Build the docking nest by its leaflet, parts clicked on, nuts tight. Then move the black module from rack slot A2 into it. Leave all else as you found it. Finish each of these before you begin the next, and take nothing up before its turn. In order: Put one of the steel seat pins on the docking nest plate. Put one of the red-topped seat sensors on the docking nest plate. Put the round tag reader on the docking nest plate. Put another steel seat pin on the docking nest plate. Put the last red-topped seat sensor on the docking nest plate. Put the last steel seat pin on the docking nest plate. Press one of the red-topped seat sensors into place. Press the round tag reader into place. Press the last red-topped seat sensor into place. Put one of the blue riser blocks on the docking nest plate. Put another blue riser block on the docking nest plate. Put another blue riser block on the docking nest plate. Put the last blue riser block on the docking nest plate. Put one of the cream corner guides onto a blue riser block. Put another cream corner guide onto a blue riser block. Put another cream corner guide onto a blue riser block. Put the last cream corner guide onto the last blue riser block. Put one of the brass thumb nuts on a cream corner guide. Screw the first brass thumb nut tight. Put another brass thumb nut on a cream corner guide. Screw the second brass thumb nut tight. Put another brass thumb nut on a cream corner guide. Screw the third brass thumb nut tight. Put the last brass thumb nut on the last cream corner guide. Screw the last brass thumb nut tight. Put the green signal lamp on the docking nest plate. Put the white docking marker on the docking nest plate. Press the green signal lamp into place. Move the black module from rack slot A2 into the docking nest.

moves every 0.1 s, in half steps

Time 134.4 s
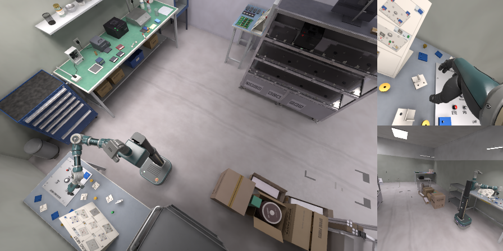C566 R245899256494599487426487434076t515501625i524592625m506592626r490540566l479539559e256834359

R535522548528514487500e499510499
R521514530518508492500
R511504512
hold
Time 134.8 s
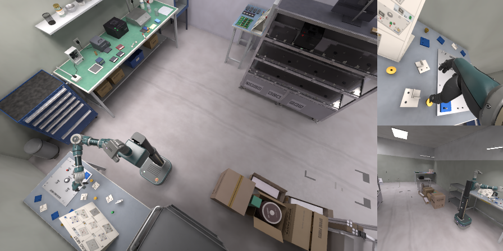C566 R250902264500600500421500438076t515501625i524592625m506592626r490540566l479539559e256835359

hold
hold
hold
B504497500
B512491499
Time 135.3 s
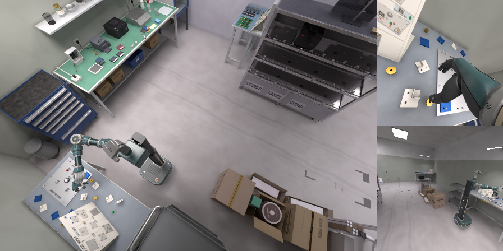C566 R250902263500600500421500438076t515501625i524592625m506592626r490540566l479539559e256835359

B523483499
B533475499
R497502497 B542468499
B549463498
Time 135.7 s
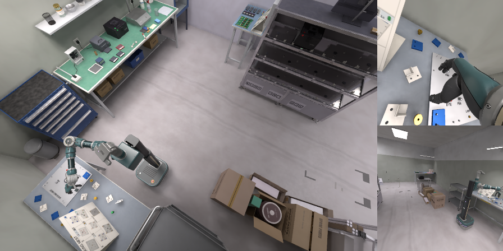C566 R233902257500600500421500439076t515501625i524592625m506592626r490540566l479539559e242835353

B553460498
B554459498
B554459498
B552461497
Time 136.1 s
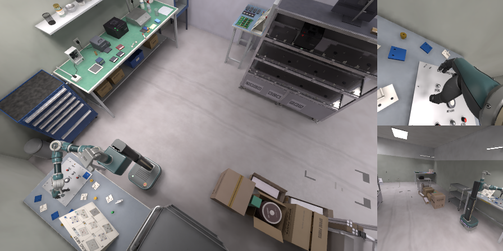C566 R210902248500600500421500439076t515501625i524592625m506592626r490540566l479539559e217835343

B547465498
B540470498
B532476499
B523483499
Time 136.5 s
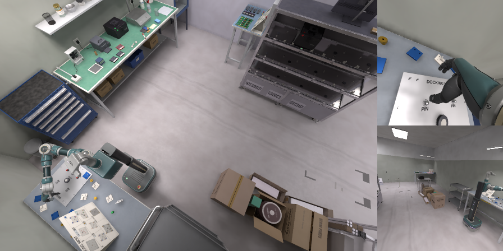C566 R189902239500600500420500439076t515501625i524592625m506592626r490540566l479539559e198835336

B512491500
hold
hold
hold
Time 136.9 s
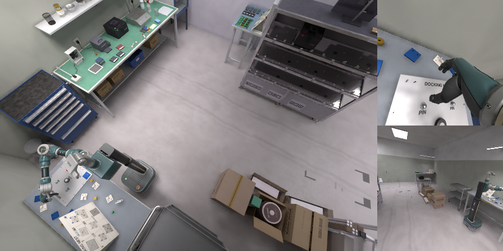C566 R188901239500600500420500439076t515501625i524592625m506592626r490540566l479539559e194835334

hold
hold
hold
hold
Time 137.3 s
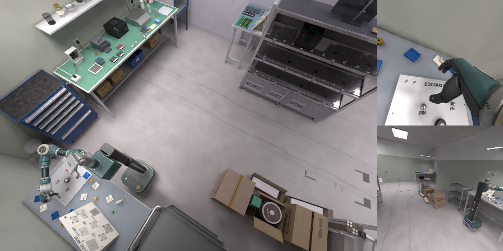C566 R187902239500600500420500439076t515501625i524592625m506592626r490540566l479539559e194835334

hold
R501504474
R499510448500502500500
R498516418
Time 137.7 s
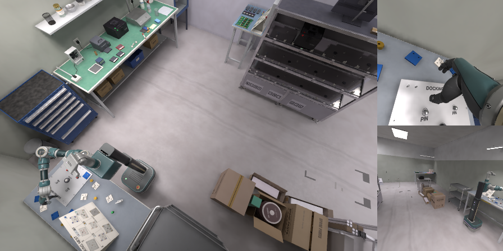C566 R186903232500600500420500440076t515501625i524592625m506592626r490540566l479539559e193834328

R498518404500504500500
R497518393499504501500e507494388
R497520390499504501500e515496384
R497524395499504501500
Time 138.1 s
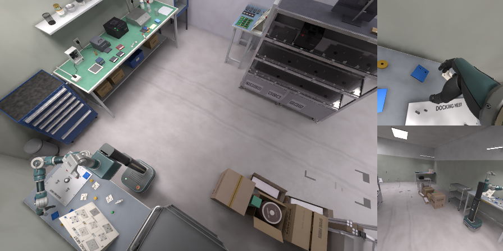C566 R185908210500600501419501442076t515501625i524592625m506592626r490540566l479539559e195833306

R496532408499504501500
R498540439499504501500
R500544470
R500530494
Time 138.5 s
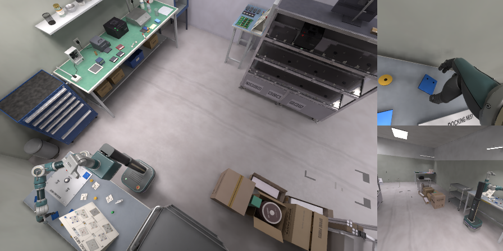C566 R184916199500600501417500444076t515501625i524592625m506592626r490540566l479539559e198837291

R501512501
hold
hold
hold
R503522500500502500500
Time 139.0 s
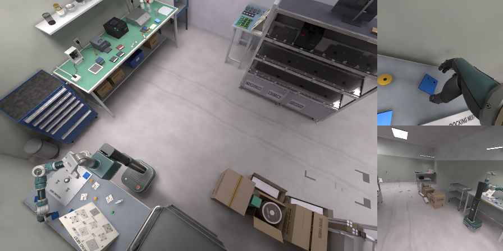C566 R184917199500600500417500444076t515501625i524592625m506592626r490540566l479539559e198838291

R501546499e506518484
R501560499
R501554499
R501546501
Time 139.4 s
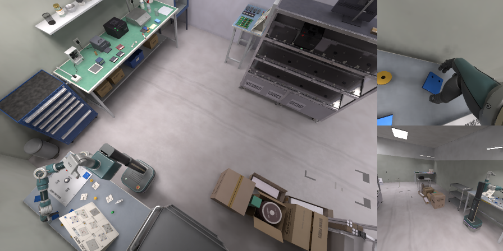C566 R183925198500600500417500445076t515501625i524592625m506592626r490540566l479539559e199843288

R501534501
R504518501
hold
R504500501
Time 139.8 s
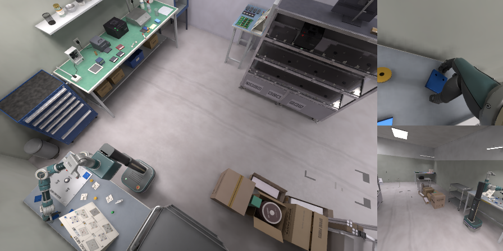C566 R183931198500600500417500445076t515501625i524592625m506593625r490540566l479539559e200846287

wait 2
Rt500504500i500495500m501495500
hold
Rt500504500i500495500m500495500
Rt500504500i500495500m500495500
